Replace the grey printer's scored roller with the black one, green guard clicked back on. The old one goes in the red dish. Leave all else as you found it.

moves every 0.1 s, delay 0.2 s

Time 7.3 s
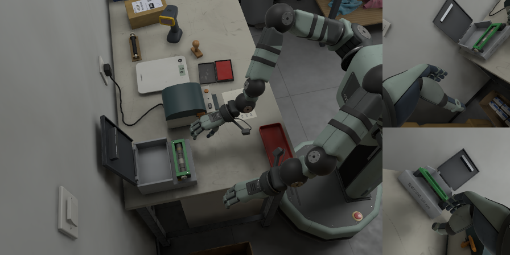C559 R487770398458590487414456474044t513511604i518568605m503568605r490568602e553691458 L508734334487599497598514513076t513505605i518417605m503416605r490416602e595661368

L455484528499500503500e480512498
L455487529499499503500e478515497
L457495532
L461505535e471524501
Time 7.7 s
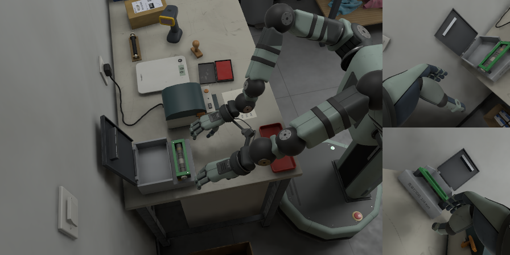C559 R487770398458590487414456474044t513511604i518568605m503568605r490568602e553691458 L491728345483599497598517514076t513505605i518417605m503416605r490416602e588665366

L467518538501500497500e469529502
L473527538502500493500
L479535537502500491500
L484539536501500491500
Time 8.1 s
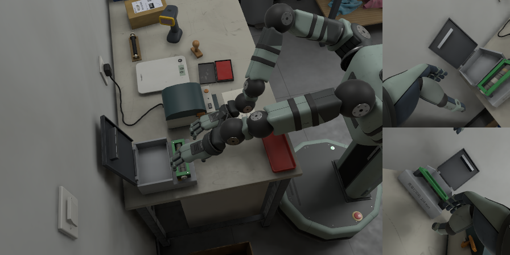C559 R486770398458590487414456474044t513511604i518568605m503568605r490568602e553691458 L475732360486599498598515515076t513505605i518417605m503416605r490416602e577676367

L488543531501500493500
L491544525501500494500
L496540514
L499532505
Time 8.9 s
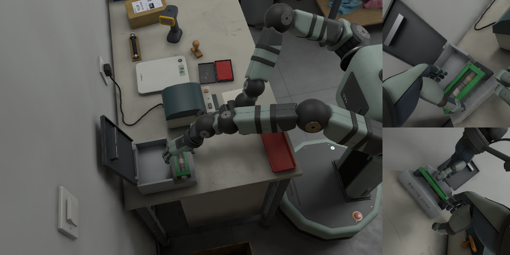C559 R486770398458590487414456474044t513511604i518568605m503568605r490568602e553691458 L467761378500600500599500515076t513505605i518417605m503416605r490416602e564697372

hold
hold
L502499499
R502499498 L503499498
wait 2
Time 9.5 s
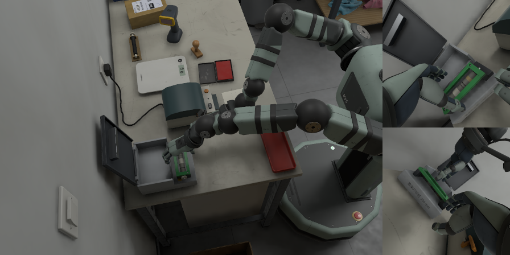C559 R486770398458590487414456474044t513511604i518568605m503568605r490568602e553691458 L468761377500600500599500515076t513505605i518417605m503416605r490416602e564697372

hold
R495504492 L501503502500501500500t500497500i500503500m500504500r500504500
R490508485500499500500 L501506503t500495500i500504500m500505500r500505500
R489511482 L501511503i500504500m500505500r500505500
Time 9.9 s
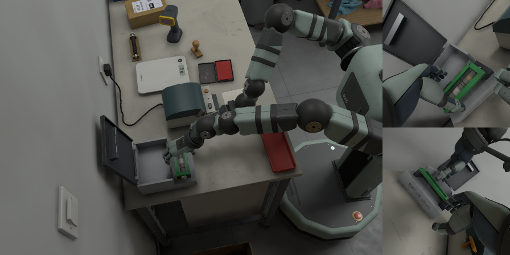C559 R486770398458590487414456474044t513511604i518568605m503568605r490568602e553692457 L468761377500600500599500515076t513505605i518417605m503416605r490416602e564697372

R490512486500499500500 L501512503t500496500i500504500m500505500r500505500
R495512492 L502511503t500496500i500504500m500505500r500505500
R500511498 L502508501t500496500i500504500m500505500r500505500
R501510500 L502505500t500496500i500504500m500505500r500505500
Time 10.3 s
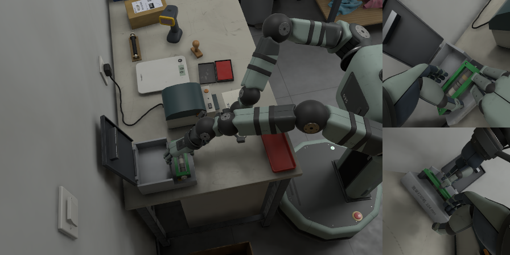C559 R481775391459590487414457472044t513511604i518568605m503566605r490568602e551698452 L468766379500600500599500514064t513499605i518423606m504423605r490423602e564700373

R501511500 L501502499t500496500i500504500m500505500r500505500
Rm500501501 Lt500496500i500504500m500505500r500505500
R500510500 Lt500496500i500499500m499500500r499500500
Lt500496500m500499500r500499500
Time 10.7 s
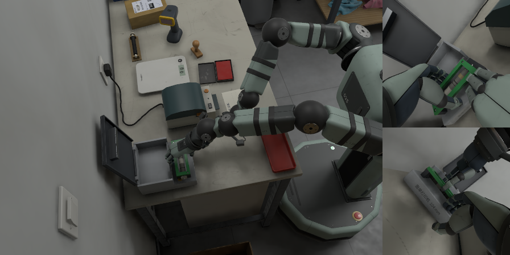C559 R482777391456589486415454473044t513511604i518568605m503568604r490568602e550699451 L468767379499600500599501514054t513494605i518427605m504428605r490428602e563701373

Lt500496500r500499500
Rm500500502 Lt500496500
Ri500500501m500500503 Lt500496500
Lt500496500
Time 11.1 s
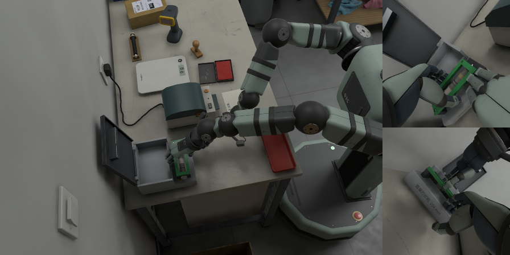C559 R481777391456589486416454473044t513511604i518568605m503568604r490568602e550700451 L468767379500600500599500514051t513489605i518426606m503426605r489427602e563701372

hold
Lt500496500
Rm500501503
L499501499t500501500
Ri500499499 L498502499t501487497i500508500m500505499r500502500
Rm500501503 Lt502471491i500518499m500510499r500504500
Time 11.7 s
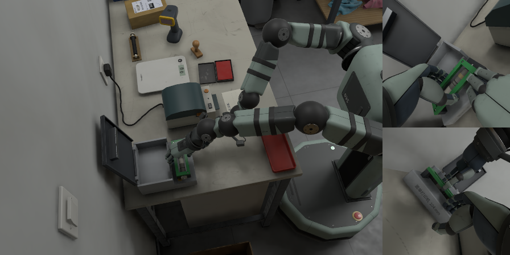C559 R481777391456589486416453473044t513511604i518568606m503568605r490568602e550700451 L468767379500600500599500514047t513485605i518425605m504426605r489427602e563701372

Lt504460484i499524497m500513498r500506500
Li499522497r500506500
Ri500501500m500500502 Lt504460482i499524495m500514497r500506500
L499499499
L499497499501500500500r501506499
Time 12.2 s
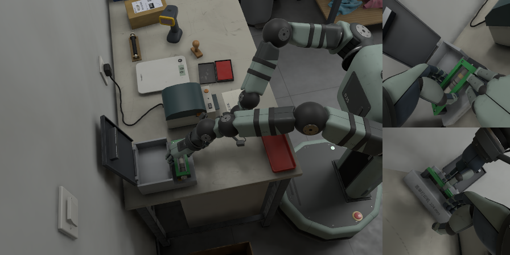C559 R482776391456588486416453473044t513511604i518567605m503568606r490568602e550700451 L468768379500600500599500514042t513483604i517429605m503429605r489429602e563702372

L498495499i500523496
Rm500500502 L498492499
L499489499
L499486499
L500491500
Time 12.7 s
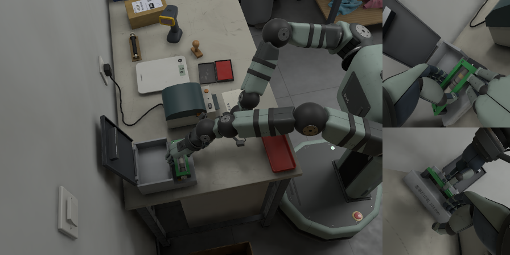C559 R481776391456588486416453473045t513511604i518568605m503568606r490568602e550700451 L468765379500600500599500514042t513484605i518429605m503429605r490429602e563701372

Rm500498501 L500491501
L500491500
Li500524496r500505500
Rm501496500 Lt504460481i500528494m501515497r500505500
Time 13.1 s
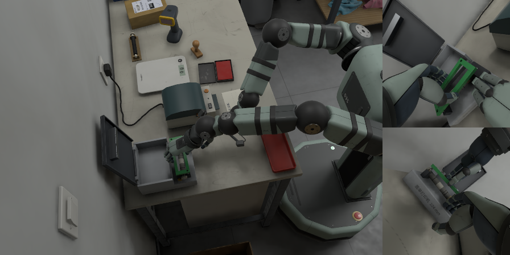C559 R481777391456589486416453473046t513511604i518568605m503570606r490568602e550700451 L467761379500600500599500514042t514483604i517429605m503429605r490433601e564699372

Rm501495500 Lt504464483m501521495r500505500
Rm501494500 Lr500505500
Rm500493501
Ri500499501 Lr500503500e498502496
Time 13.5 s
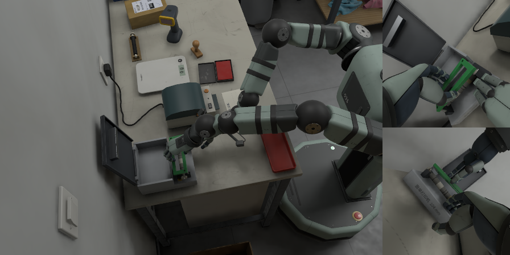C559 R481777391456589486416454473046t513511604i518568605m503571605r490568602e550700451 L467761379500600500599500514037t513478603i518430606m504427606r490438601e564699372

Rm500492501 L500500500r500499500e497502492
Rm500491500 Lr499496501e497503491
L500500500e496506492
Rm501491499 Lr500501500e496508492
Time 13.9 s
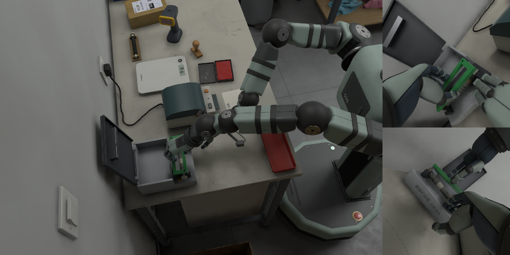C559 R481777391456589486416454473046t513511604i518568606m503571606r490568602e550700451 L467761379500600501599500514037t513478603i518430606m504427606r490440602e563699369

Rm501490499 L501500500r500504499e496509493
Le496510495
Rm500489499 Lt505464483r500499500e495513498
R502508501 L501500500499500500500r500496501e496513500
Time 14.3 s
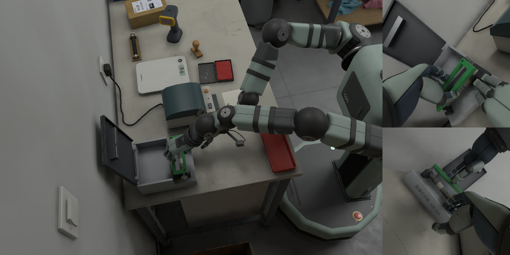C559 R481777391456588486416453473046t513511604i518568606m503570606r490567602e550700451 L467761379500600501599500514037t513478603i518430606m504427606r489441601e562701366

R502503500501500498500i500500499 L502502500497500502500
R502499501500500500500m500488498r499502500 L503503500495501504500r500501500
R505496502e499499506 L505502501494501506500r500504499
R509495506 L506502502494500508500
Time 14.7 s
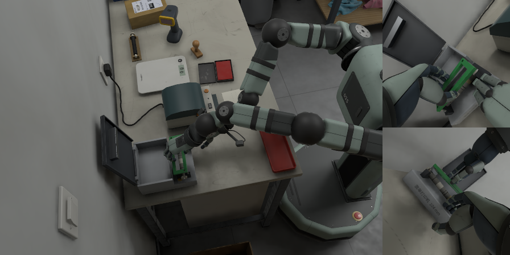C559 R481776391455588486416453473044t513511604i518567605m503567606r490567602e550699451 L467762379497600497599503514037t513478603i518430606m504428606r489438602e561702365

R515496511r500501500 L507503502494500508500r500498500
R517497515m500503500r501500500 L506503501494500506500
R516500515m500508501r501499500 L504504500
R513501512m500508501 L502505500499500501500r500502500
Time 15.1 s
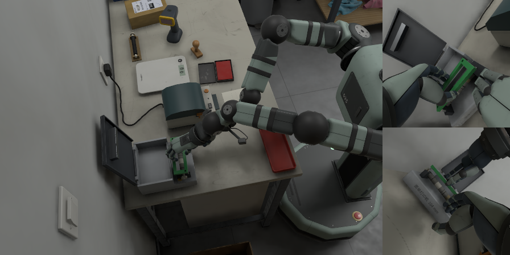C559 R485775394456588486416453473040t513511604i518568605m503559604r489569602e551696455 L469763379488599489598514513037t513478603i518430606m504428606r489440602e563697363

L501506499r500504499
R503500501 L501504499
L501503499t506464483r500498501
L501504500
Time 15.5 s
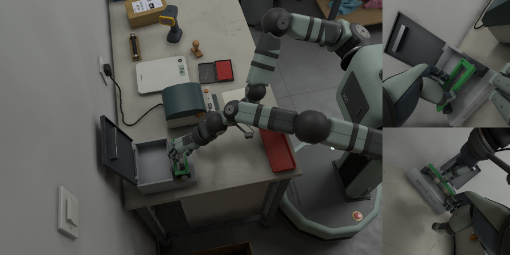C559 R489775398456588486416453473044t513511604i518568605m503567605r490568602e551695458 L469765379486598487598516513037t513478603i518430606m504428606r489442601e562698364

hold
hold
hold
hold
hold
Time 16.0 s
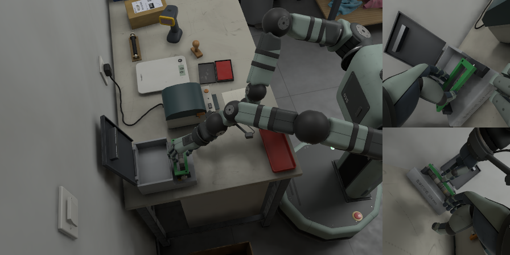C559 R489776398456589486416453473044t513511604i518568605m503567605r490568602e551695458 L469765379485598487598516513037t513478603i518430606m504428606r489439602e562698364

R500500500
hold
R500500500
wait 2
L503501500500499499500
L504499499500497499500
hold
L503500500
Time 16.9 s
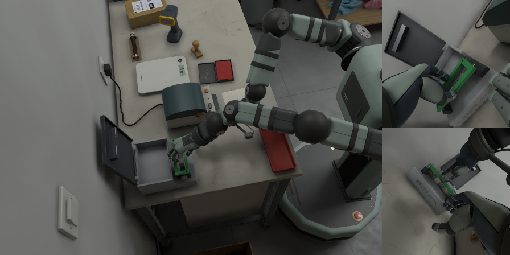C559 R489776398456589486416454473044t513511604i518568605m503567605r490568602e551695458 L469765379486598487598516514037t514478604i518430606m504428606r489439602e562698364

L503500500
L502501500t504465484
L502503500
L502503500
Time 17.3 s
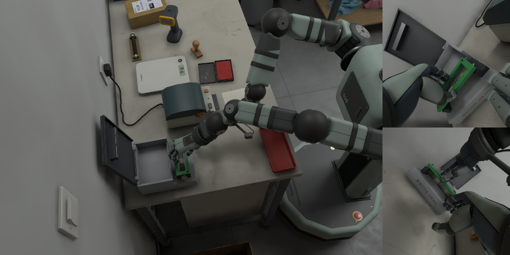C559 R489776398456589486416454473044t513511604i518568605m503567605r490568602e551695458 L469765379486598487598516515037t514478604i518430606m504428606r489439602e562698364

L502503500
hold
hold
L501500500t502481494i499514498m500511498
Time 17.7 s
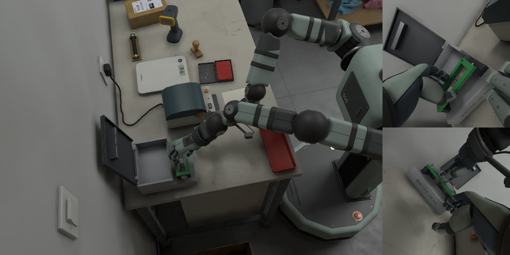C559 R489776398456589486416454473044t513511604i518568605m503567605r490568602e551695458 L469766379486598487598516515037t514478604i518430606m504428606r489439602e562699364

L500499500t500501500i500501500m500501500
Li500499500m500499500r500499500
L500498500502500498500
L498498500504501496500t500500499i500498500m500498500r500498500
L497498499506501494500i500498500m500498500r500498500
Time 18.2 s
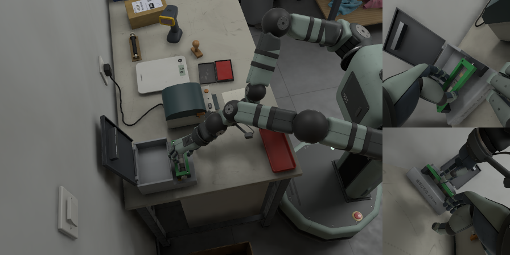C559 R489776398456589486416454473044t513511604i518568605m503567605r490568602e551695458 L469766379487598488598514515040t514481604i518430606m504427606r489438602e562699365

L496499499506501493500t500504500i500493500m500495500r500494500
L496500499506501493500t500511500i500488499m500492499r500489500
L497500500506501495500t500519500i500488499m500490499r500487500
L500500500504501497500t500520500i500492500m500492500r500489500
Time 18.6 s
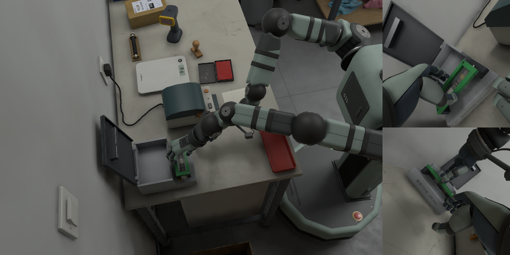C559 R489776398456589486416454473044t513511604i518568605m503567605r490568602e551695458 L468766379496600495599505515048t513485604i518425606m504424606r489434603e561704366

Lt499509500i500497500m500496500
Lt499501500i500502500m499500500
Lt500497500
Li500502500m500502500
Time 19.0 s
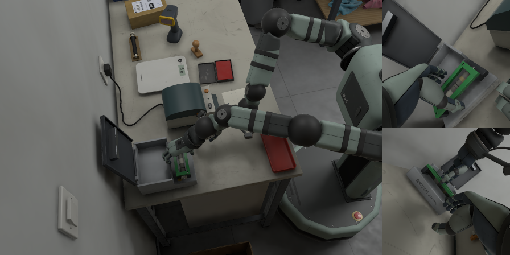C559 R489776398456589486416454473044t513511604i518568605m503567605r490568602e551695458 L467766379500600499599500513073t513502604i518417605m503415605r489421603e560706366

Li500502500m500503500
Li500503500m500503500
Li500503500m500503500
Lm500503500
hold
L504499500
hold
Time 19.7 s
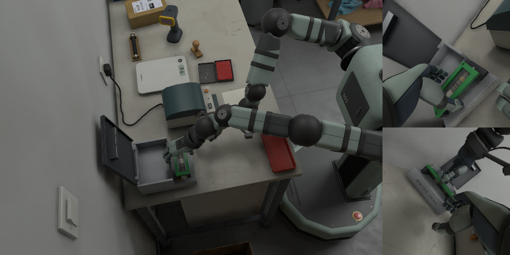C559 R489776398456589486416454473044t513511604i518568605m503567605r490568602e551695458 L467766379500600499599500513067t513500604i518421605m503421605r489421603e560706366

hold
hold
L502502499t500496500i500503500m500502500r500501499
L502504499501500499500t500493500i500506500m500505500r500503499
L502505499t500493500r500504500
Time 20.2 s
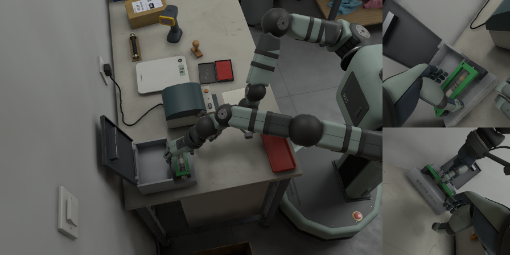C559 R489776398456589486416454473044t513511604i518568605m503567605r490568602e551695458 L467766379500600499599500514067t513500604i518421605m503421605r489421603e560705365

L502504499t500494500i500506500m500505500r500506500
Lt500494500i500506500m500505500r500505500
Lt500495500i500505500m500505500r500505500
L502499500t500495500i500505500m500505500r500505500
